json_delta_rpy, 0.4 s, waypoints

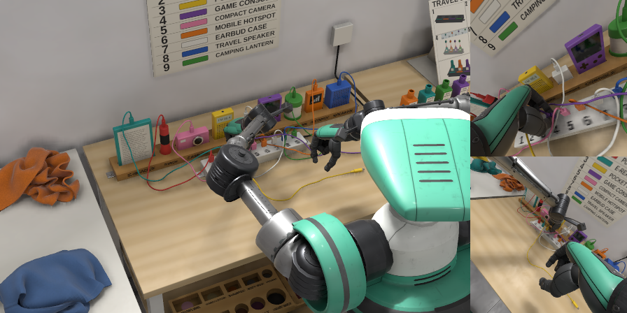R 444 -27 176, -5 16 -99, 95 32 0, 14, tips 15 27 125, 15 68 126, 7 44 74, -10 40 66, -21 39 59. L 707 74 53, 4 -3 -100, -98 -20 -3, 0, tips 13 -38 124, 16 -55 126, 6 -45 63, -10 -43 56, -22 -41 51. Base. Camera -598 686 1324, 68 -30 -67, -40 -91 1

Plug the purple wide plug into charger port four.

{"right": {"position": {"x": 1.9, "y": 0.3, "z": -1.4}, "rotation": {"roll": 0.0, "pitch": 0.1, "yaw": 0.0}, "thumb": {"thumb_x": 0.1, "thumb_y": 0.1, "thumb_z": 0.0}, "index": {"index_x": -0.1, "index_y": -0.4, "index_z": -0.1}, "middle": {"middle_x": -0.1, "middle_y": 0.2, "middle_z": -0.4}, "ring": {"ring_x": -0.1, "ring_y": -0.2, "ring_z": -0.2}, "little": {"little_x": 0.3, "little_y": 0.0, "little_z": 0.1}}, "left": {"position": {"x": -1.0, "y": 2.6, "z": -6.0}, "rotation": {"roll": 0.2, "pitch": 0.6, "yaw": -0.1}, "thumb": {"thumb_x": 6.1, "thumb_y": -30.1, "thumb_z": -14.0}, "index": {"index_x": 6.0, "index_y": 31.1, "index_z": -17.0}, "middle": {"middle_x": 0.0, "middle_y": 0.1, "middle_z": 0.0}, "ring": {"ring_x": -0.1, "ring_y": -0.3, "ring_z": -0.2}, "little": {"little_x": 0.7, "little_y": 0.9, "little_z": 0.6}}, "base": {"forward": 0.1, "left": -0.2, "turn_left": 0.0}}
